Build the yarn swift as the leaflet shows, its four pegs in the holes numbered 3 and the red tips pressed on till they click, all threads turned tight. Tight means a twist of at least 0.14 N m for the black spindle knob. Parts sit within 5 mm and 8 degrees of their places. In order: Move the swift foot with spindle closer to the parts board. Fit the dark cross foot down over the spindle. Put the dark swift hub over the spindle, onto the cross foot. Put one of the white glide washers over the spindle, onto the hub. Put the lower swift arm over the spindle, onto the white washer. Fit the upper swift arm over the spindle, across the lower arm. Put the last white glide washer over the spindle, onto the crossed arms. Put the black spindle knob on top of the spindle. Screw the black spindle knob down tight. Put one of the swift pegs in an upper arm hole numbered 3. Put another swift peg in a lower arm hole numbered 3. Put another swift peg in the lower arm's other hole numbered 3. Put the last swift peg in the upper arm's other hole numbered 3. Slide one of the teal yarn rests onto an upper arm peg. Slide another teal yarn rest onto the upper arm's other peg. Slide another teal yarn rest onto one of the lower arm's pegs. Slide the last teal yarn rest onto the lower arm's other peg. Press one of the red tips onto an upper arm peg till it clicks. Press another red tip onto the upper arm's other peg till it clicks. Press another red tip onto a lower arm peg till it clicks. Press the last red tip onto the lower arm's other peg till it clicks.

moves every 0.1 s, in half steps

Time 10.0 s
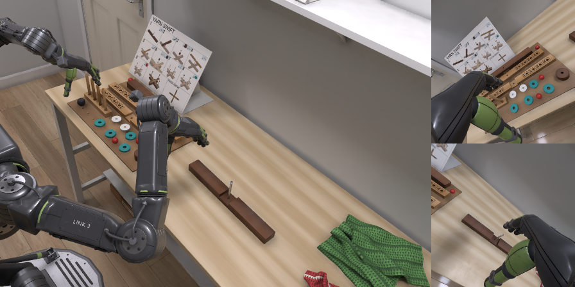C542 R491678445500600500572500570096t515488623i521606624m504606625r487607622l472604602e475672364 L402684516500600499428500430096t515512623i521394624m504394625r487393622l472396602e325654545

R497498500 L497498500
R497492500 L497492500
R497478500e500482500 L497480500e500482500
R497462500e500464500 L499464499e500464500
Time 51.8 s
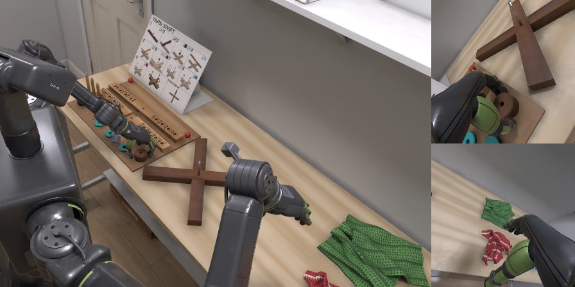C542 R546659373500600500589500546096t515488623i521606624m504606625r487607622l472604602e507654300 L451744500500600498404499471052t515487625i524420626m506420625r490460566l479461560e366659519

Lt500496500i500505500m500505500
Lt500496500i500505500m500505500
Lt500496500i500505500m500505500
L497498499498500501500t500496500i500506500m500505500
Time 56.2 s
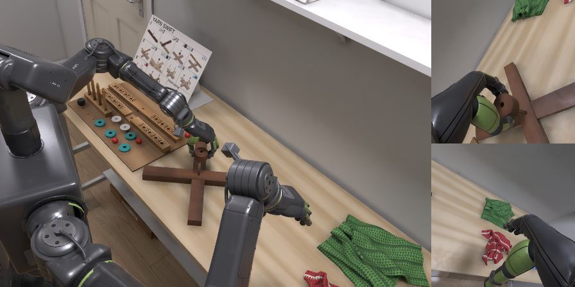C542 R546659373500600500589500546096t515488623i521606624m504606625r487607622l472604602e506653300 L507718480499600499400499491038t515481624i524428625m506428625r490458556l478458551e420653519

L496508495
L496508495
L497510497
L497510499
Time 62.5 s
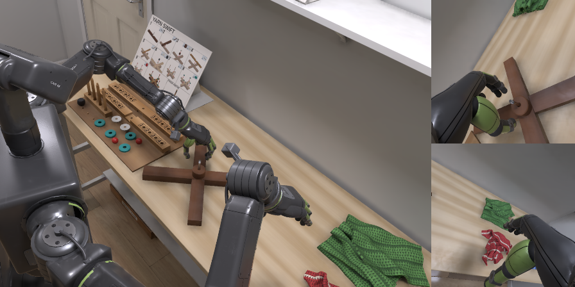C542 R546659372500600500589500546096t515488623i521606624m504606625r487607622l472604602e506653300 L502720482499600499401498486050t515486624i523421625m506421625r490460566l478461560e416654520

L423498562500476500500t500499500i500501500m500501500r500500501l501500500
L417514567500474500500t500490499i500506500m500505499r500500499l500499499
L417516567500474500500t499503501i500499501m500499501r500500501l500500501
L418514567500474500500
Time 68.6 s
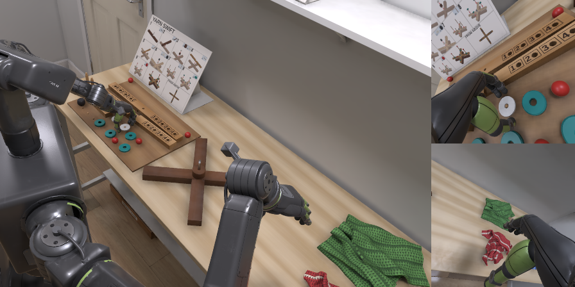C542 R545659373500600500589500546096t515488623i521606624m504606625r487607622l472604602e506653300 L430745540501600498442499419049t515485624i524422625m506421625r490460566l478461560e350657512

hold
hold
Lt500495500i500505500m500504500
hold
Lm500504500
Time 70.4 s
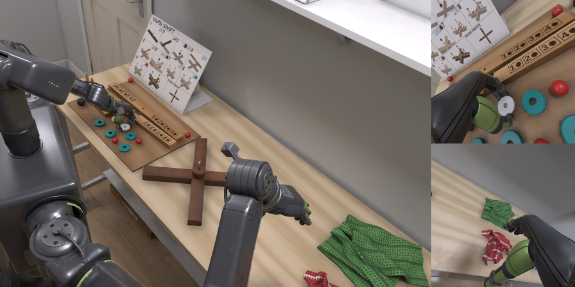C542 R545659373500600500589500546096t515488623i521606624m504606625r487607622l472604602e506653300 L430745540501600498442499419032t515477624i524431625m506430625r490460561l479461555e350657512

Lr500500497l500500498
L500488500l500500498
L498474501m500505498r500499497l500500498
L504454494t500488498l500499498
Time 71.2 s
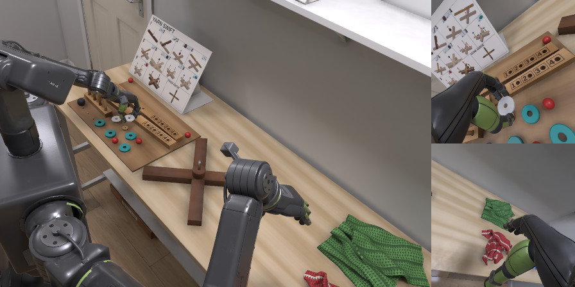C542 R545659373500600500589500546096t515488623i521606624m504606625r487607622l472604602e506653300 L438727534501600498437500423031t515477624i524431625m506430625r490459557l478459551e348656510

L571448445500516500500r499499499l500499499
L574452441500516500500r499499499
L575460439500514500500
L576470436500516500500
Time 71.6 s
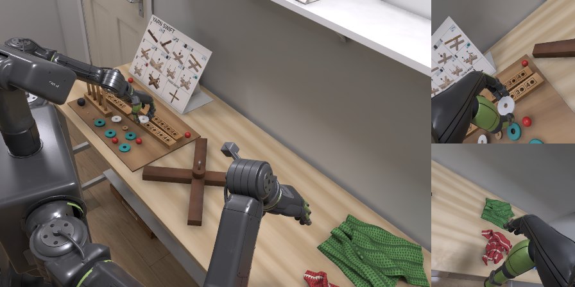C542 R546659373500600500589500546096t515488623i521606624m504606625r487607622l472604602e506653300 L454718521501600499428499431031t515477624i524431625m506430625r490458556l478458551e359656516

L579478437500520500500e583496532
Re497496499 L581484436500522500500e588490528
Re501504502 L580492434500522500500e592492521
L578496435500520500500e593496516
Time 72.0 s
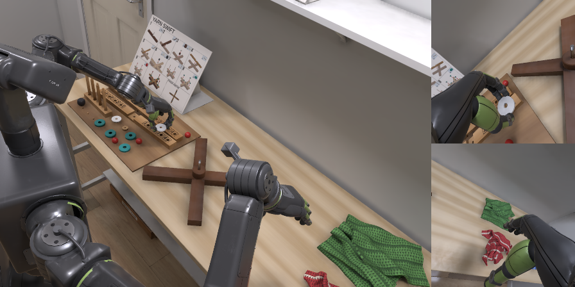C542 R546659373500600500589500546096t515488623i521606624m504606625r487607622l472604602e506653300 L471716508500600499418499443031t515477624i524431625m506430625r490458556l478458551e378655522

L579498433499520498500e596492508
L579496433499520498500e597492504
L580498434500520500500
L578500435500522500500
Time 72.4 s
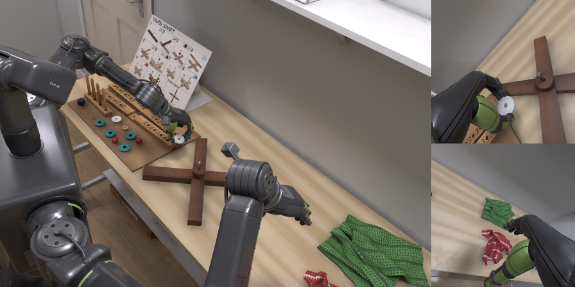C542 R546659373500600500589500546096t515488623i521606624m504606625r487607622l472604602e506653300 L489716494499600499410499456031t515477624i524431625m506430625r490458556l478458551e400654523

L576500436499526498500
L572504440499524498500
L561510447500514500500e577504480
L547516458500508500500e561504480
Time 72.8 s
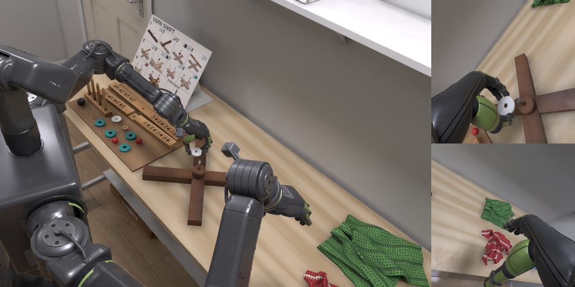C542 R546659373500600500589500546096t515488623i521606624m504606625r487607622l472604602e506653300 L504717482499600499405498469031t515477624i524431625m506430625r490458556l478458551e417655519

L528520476
L511518490
hold
L496500500501500497500
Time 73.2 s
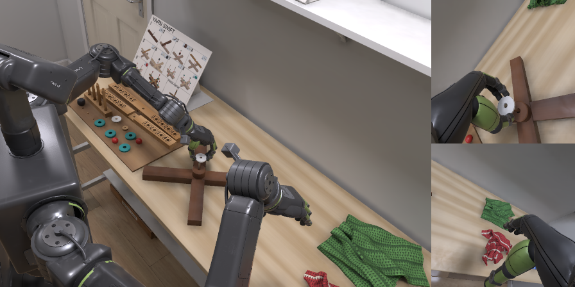C542 R546659372500600500589500546096t515488623i521606624m504606625r487607622l472604602e506653300 L506721480499600499405499470031t515477624i524431625m506430625r490458556l478458551e423656517

hold
hold
Lt502486497i498507498r500499500
hold
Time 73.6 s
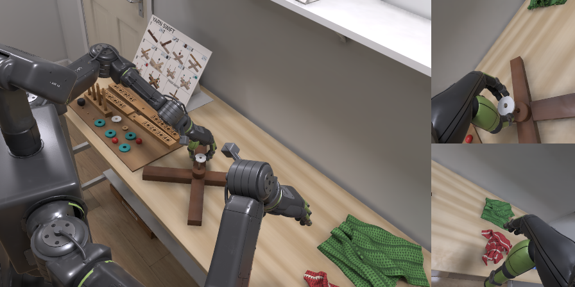C542 R546659372500600500589500546096t515488623i521606624m504606625r487607622l472604602e506653300 L506721480499600499405499470031t515477624i524431625m506431625r490457556l478458551e423656517

hold
L497498503
hold
L496498502
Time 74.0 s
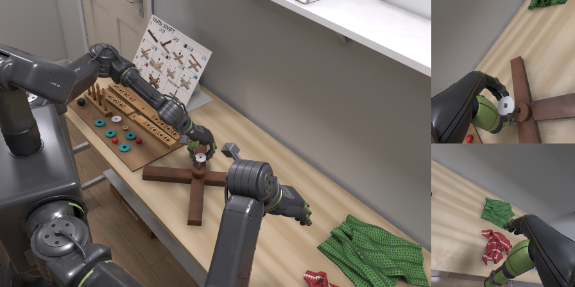C542 R546659373500600500589500546096t515488623i521606624m504606625r487607622l472604602e506653300 L506721480500600499405499470031t516477624i524431625m506431625r490457556l478458551e422656518

hold
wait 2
L497502499497500499500
L497506497
L497508497
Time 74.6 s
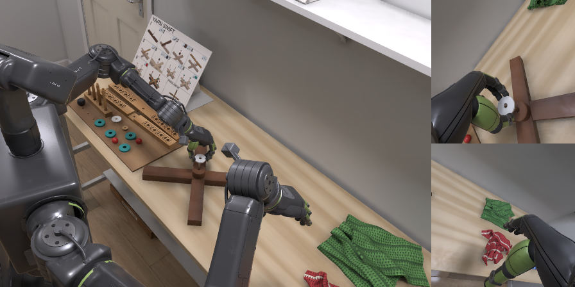C542 R546659373500600500589500546096t515488623i521606624m504606625r487607622l472604602e506653300 L506722480500600498405499470031t516477624i524431625m506431625r490457556l478458551e422657518

L497506499
L497504499
L497504499
hold
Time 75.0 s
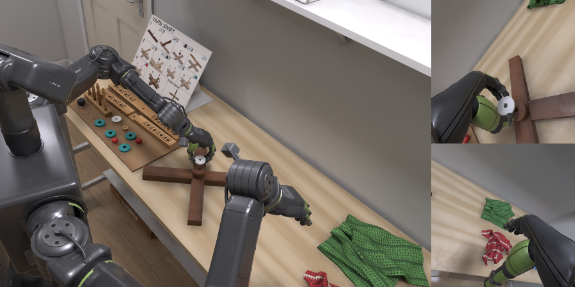C542 R546659373500600500589500546096t515488623i521606624m504606625r487607622l472604602e506653300 L506723480500600498405499470031t516477624i524431625m506431625r490457556l478458551e422658518

L498502501
L498502501
L498502501
L498502501
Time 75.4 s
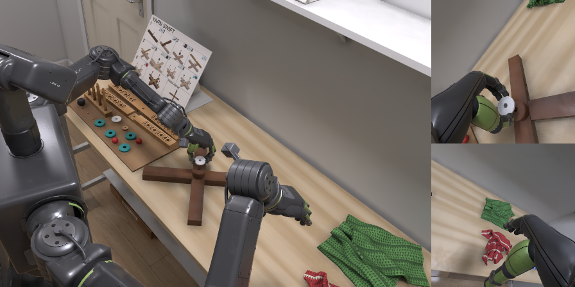C542 R546659373500600500589500546096t515488623i521606624m504606625r487607622l472604602e506653300 L506724480500600498405499470031t516477624i524431625m506431625r490457556l478458551e422658517

L498502501
L497504499
L497508499
L498510501
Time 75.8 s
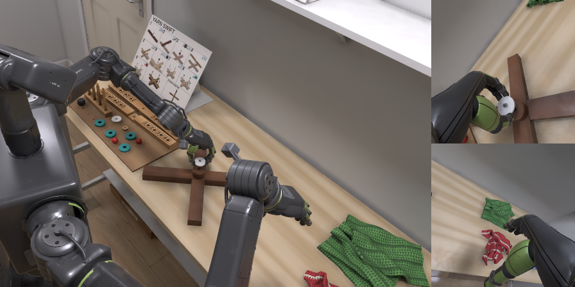C542 R546659372500600500589500546096t515488623i521606624m504606625r487607622l472604602e506653300 L506726480500600498405499470031t516477624i524431625m506431625r490457556l478458551e422659517

L498510501
L497510499
L496510500
L498508501t500486497
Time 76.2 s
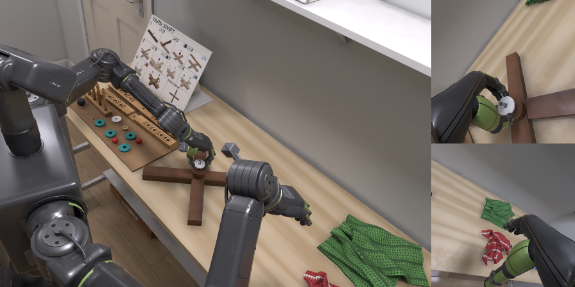C542 R546659373500600500589500546096t515488623i521606624m504606625r487607622l472604602e506653300 L506728480500600498405499470031t516477624i524431625m506431625r490457556l478458551e423661517

L498508501
L498510501
L497510499
L497510499
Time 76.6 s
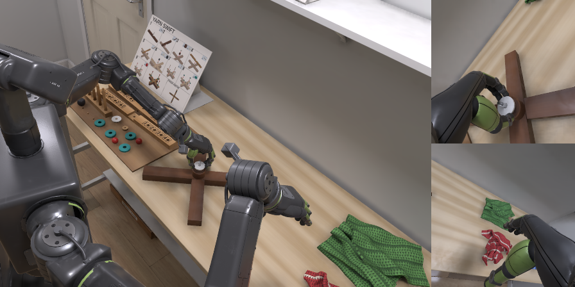C542 R546659372500600500589500546096t515488623i521606624m504606625r487607622l472604602e506653300 L506731480500600498405499470031t515477624i523431625m506431625r490457556l478458551e423662517

L498510501
L498510501
L497508499
L497504499
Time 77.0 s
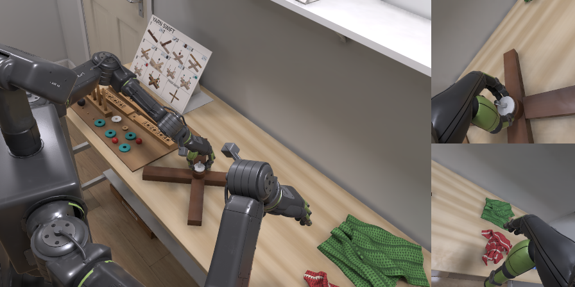C542 R546659372500600500589500546096t515488623i521606624m504606625r487607622l472604602e506653300 L506733480500600498405499470031t515477624i523431625m506431625r490457556l478458551e423663517

L498498501
hold
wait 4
Lt501488498i500506499m500505499
Lt500495499i500503499m500502499
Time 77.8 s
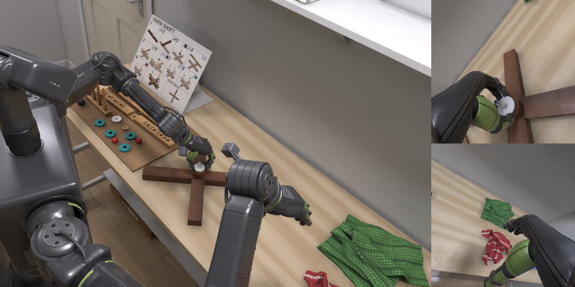C542 R546659372500600500589500546096t515488623i521606624m504606625r487607622l472604602e506653300 L506733480500600498405499470031t515477624i524431625m506431625r490457556l478458551e423663517

Lt500501500i500499500m500499500
Lt500503500i499497500m500497500
Lt500504500i499495500m500495500
Lt500505500i500493500m500494500r500501504l500501503
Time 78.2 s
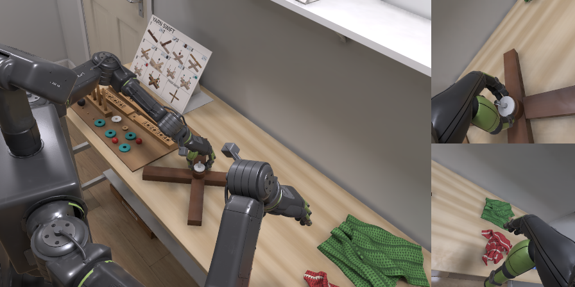C542 R546659373500600500589500546096t515488623i521606624m504606625r487607622l472604602e506653300 L506733480500600498405499470037t515480624i523428625m506428625r490457556l478458551e423663517

hold
L497498499t500502500r500502507l501502506
L497496499t500502500i500498500m500498501r500500504l501501503
L497484499t500501500r500499503
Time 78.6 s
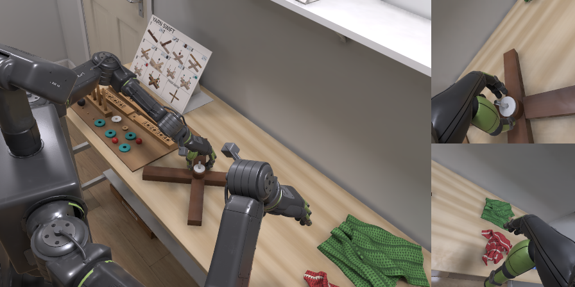C542 R546659373500600500589500546096t515488623i521606624m504606625r487607622l472604602e506653300 L506733480500600498405499470046t515484624i524423625m506423625r490459562l478460556e423663517

L498464501r500500502l500500502
L496440502r500500502
L494420505t500503500i500497500m500497500
L474430530500496500500t500504500i500496500m500496500r500501501l500500502
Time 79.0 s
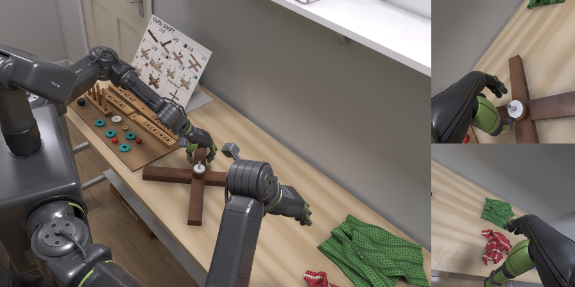C542 R546659373500600500589500546096t515488623i521606624m504606625r487607622l472604602e506653300 L506721480500600498405500470048t515485624i524422625m506422626r490458564l478461558e421658518

L449458557500492500500r500501501e436476523
L433488575500488500500l501500501e416488524
L427506580500486500500r500501501l501500501e410498520
L425514581500486500500
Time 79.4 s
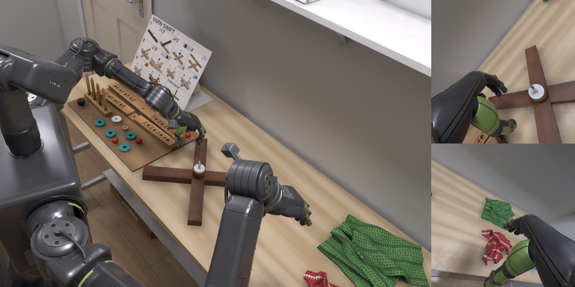C542 R546659372500600500589500546096t515488623i521606624m504606625r487607622l472604602e506653300 L495716492500600498407500464055t515488624i524418625m506418626r490459565l478461559e404655523

L428516582500488500500
L428516582501488502500
L425516581501486502500
L425514581500486500500
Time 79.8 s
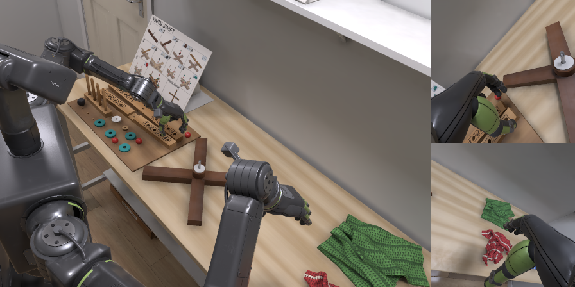C542 R546659373500600500589500546096t515488623i521606624m504606625r487607622l472604602e506653300 L478721512501600498411500454055t515488624i524418625m506418626r490460566l479461560e384657523

L427514580500488500500
L427514580500488500500
L428514578501488502500
L427516580501486502500
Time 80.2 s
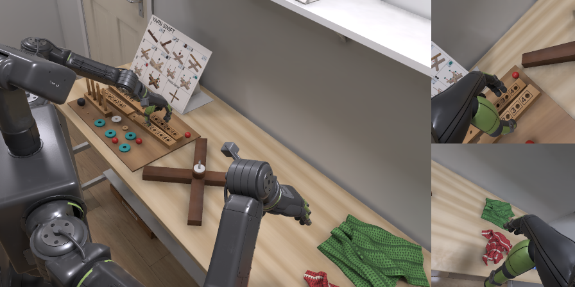C542 R545659373500600500589500546096t515488623i521606624m504606625r487607622l472604602e506653300 L462724529501600498416500446055t515488624i524418625m506418626r490460566l479461560e368657520

L427516580500486500500
L427516580500486500500
L428514578500488500500
L432512571500488500500
